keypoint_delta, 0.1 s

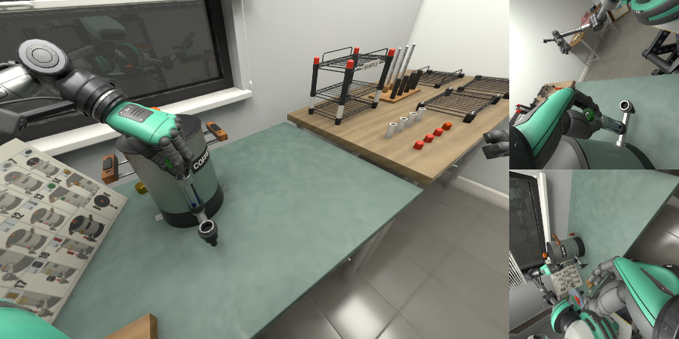R 317 134 197, -96 -15 -24, -26 81 52, 30, tips 15 24 124, 23 69 126, 6 69 125, -10 40 66, -21 39 60. L -174 214 276, 12 99 9, -97 10 22, 2, tips 15 -38 124, 24 -55 124, 6 -54 125, -10 -43 56, -22 -42 51. Base. Head 20 24. Camera 1180, -6 63 77, 100 9 0

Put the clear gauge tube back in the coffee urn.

R500500500t500499500i500500500m500500500r500500500l500500500 L500500500497501501506500499t500501500i500498500m500499500r500500500l500500500 B500500500 E500500
